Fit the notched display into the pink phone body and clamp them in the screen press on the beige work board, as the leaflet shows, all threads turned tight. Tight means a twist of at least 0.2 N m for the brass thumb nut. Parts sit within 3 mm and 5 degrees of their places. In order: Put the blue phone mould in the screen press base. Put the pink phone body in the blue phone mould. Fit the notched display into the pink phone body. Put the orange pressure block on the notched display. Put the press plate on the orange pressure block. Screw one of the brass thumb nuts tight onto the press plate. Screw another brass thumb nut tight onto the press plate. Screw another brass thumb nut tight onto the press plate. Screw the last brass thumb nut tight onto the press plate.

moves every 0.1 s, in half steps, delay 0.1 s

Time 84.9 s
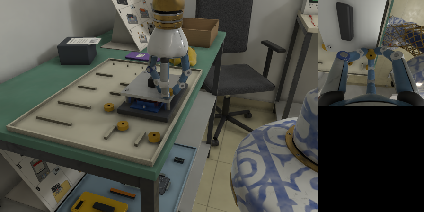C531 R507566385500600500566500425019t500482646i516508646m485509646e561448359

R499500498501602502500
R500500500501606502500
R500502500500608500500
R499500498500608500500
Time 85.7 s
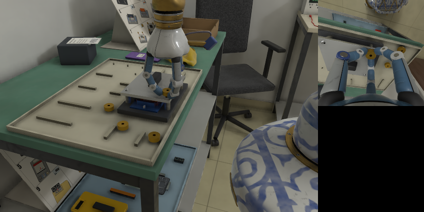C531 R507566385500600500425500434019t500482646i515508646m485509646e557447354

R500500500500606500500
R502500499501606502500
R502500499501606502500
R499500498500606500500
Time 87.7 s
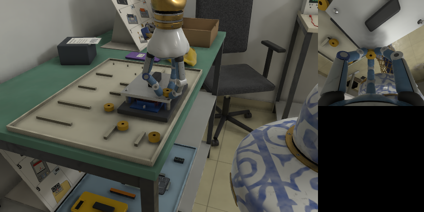C531 R507566385500600500599500487020t500481647i516508646m485509646e550447344

R500500500500562500500t500499500i501501500m499501500
R500500500t500498500i501501500m498501500
R500500500500504500500t500498500i501502500m497500500
Rt500496500i503503500m495502500
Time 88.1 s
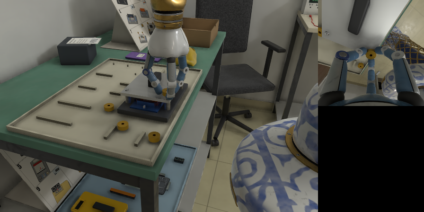C531 R507566385500600500592500460025t500479647i518509647m483510647e549447343

Rt500496500i503503500
hold
R500498500500482500500
R500498500500442500500
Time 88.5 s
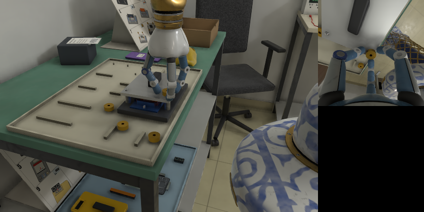C531 R507566385500600500594500465033t500475647i521512647m479512647e549447343

R500498500500410500500
R500498500500398500500
R500500500500396500500
R500500500500394500500
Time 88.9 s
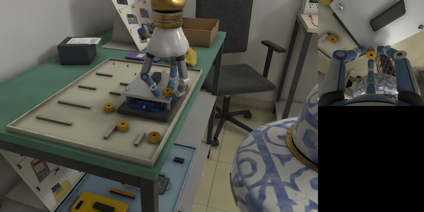C531 R507566385500600500593500536033t500475647i521512647m479512647e551447345

R500500500500394500500
R500498500500396500500
R500500500499396498500
R500500500499396498500
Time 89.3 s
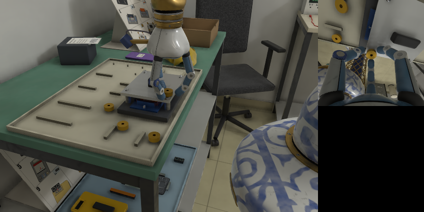C531 R507566384500600500540500592033t500475647i521512647m479512647e552447347

R500500500500396500500
R500500500500396500500
R500500500499394498500
R500500500499394498500
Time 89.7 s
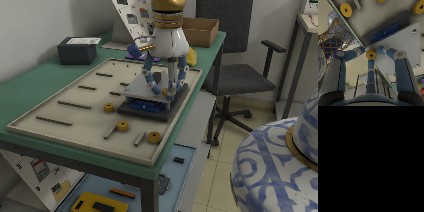C531 R507566384500600501463500593033t500475647i521512647m479512647e554447348

R500500500498396501500
R500498500500396500500
R500500500499396498500
R500500500499396498500e509502515
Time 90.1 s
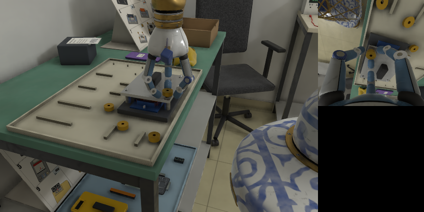C531 R507566384500600500408500540033t500475647i521512647m479512647e555447350

R500500500500396500500
R500500500500396500500
R499500498499394498500
R500500500499394498500
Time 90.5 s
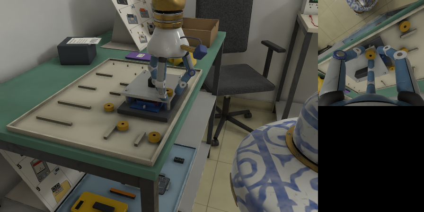C531 R507566384500600500407500463033t500475647i521512647m479512647e557447352

R500498500500396500500
R500498500500396500500
R500500500500394500500t500505500i496498500m504498500
R500500500499396498500t500510500i491495500m509495500
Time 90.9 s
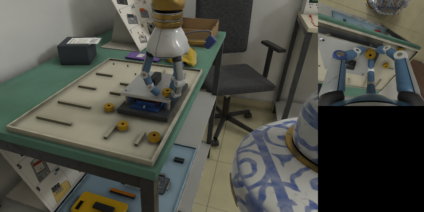C531 R507566384500600500462500408032t500476647i521512647m479512647e558447354

R500500500499412498500t500512500i489494500m510494500
R500500500500454500500t500502498i496498498m503498498
R499502498501506502500t500506495i493495494m508495494
R499504498500558500500t500511493i486492490m514491490
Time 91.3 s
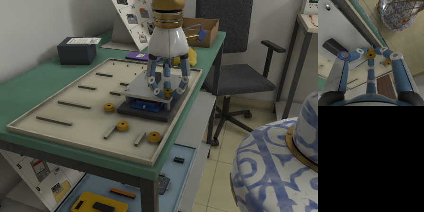C531 R507566384500600500496500400022t500480647i516509646m484509646e559447355

R500500500500594500500t500513494i485492491m515491491
R500498500500610500500i486494492m513491492
R500498500501612502500
R500498500501612502500
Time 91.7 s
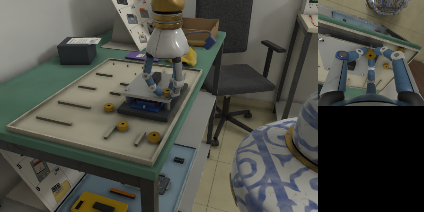C531 R507566385500600500428500431020t500481646i515508645m485509645e557447353

R500498500500612500500
R500498500500612500500
R502498499500612500500
R501498497501612502500
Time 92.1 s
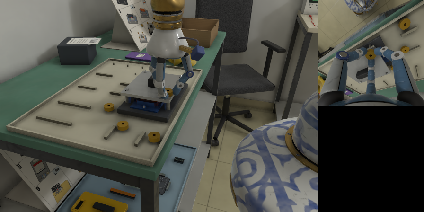C531 R507566385500600500400500508020t500482646i515509645m485510645e555447351

R499498498501612502500
R502498499500612500500m513489492
R502498499500612500500
R499498498501612502500
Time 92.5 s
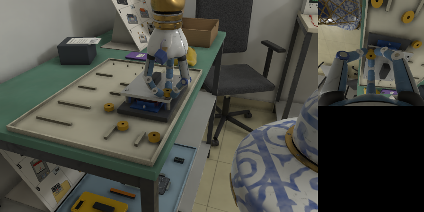C531 R507567385501600500440500580020t500482646i515509645m484510645e554447349

R501498497501610502500
R501498497500610500500
R501498497500612500500e496500497
R501498497501612502500
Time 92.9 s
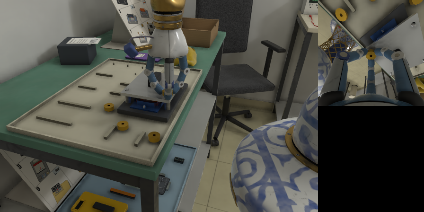C531 R507567385500600500519500598020t500482645i515510645m484510645e552447347

R501498497501612502500
R499498498500612500500
R499500498500612500500
R499498498500612500500
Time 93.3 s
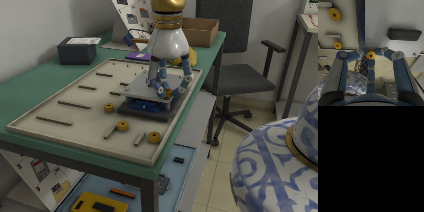C531 R507567385500600500586500552020t500482645i515509645m485510645e551447346

R501498497500612500500
R499500498502610499500
R499500498502606499500
R499498498500598500500
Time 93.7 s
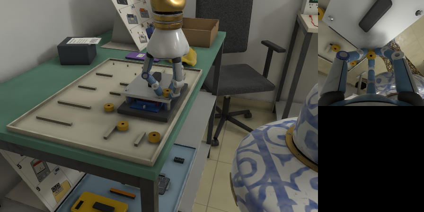C531 R507567385500600500596500472020t500482646i516509645m485510645e549447343

R502500499500590500500t500509495i487493493m511490493
R502502499500578500500t500504498i494497497m505495497e470508463
R502502499500566500500t500501500i500501500m500501500e443518434
R502500499501558497500t500500499i501501500m499501500e429530418
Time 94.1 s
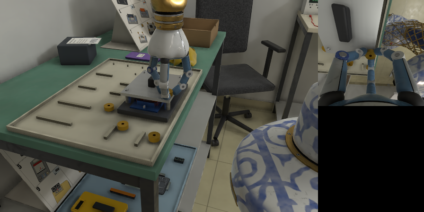C531 R507567385500600499564500423021t500480646i516508645m485510645e542449336

R502500499501556497500t500499500i502502500m499501500e423542415
R500500500502538499500t500499499i502502500m498501500e445536439
Rt500499500i503502501m497501500
R501500502500502500500i502501500m498501500
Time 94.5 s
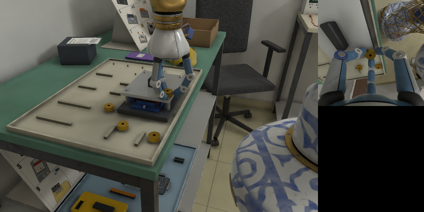C531 R507567384500600500540500409026t500478646i518511645m483511646e532455324

hold
R500500500500496500500t500499500m499501500
R500498500500462500500t500498501i502501501m498501501e496502495
R500498500500418500500
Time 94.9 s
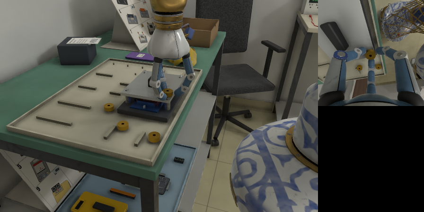C531 R507566385500600500550500414029t500477646i519511645m481512646e531455323

R500498500500394500500m498500501
R503498501498390501500t500499500
R500498500500390500500
R498500501500390500500i501501500m499500500
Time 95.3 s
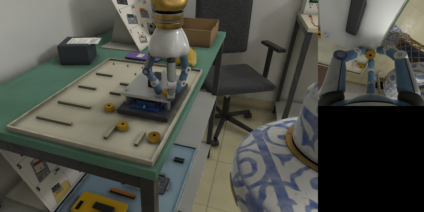C531 R507566385500600500597500477032t500476647i521512646m479512647e538451330

R500500500500390500500
R500498500500390500500
R500498500500390500500
R500500500497390499500
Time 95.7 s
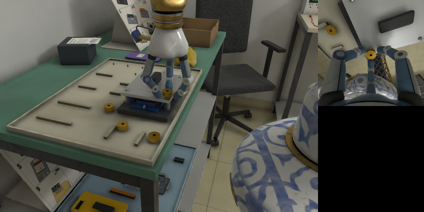C531 R507566385500600501583500556034t500475647i522513646m479512647e543449335

R500500500497390499500
R500498500500390500500
R500498500500390500500
R500500500500390500500
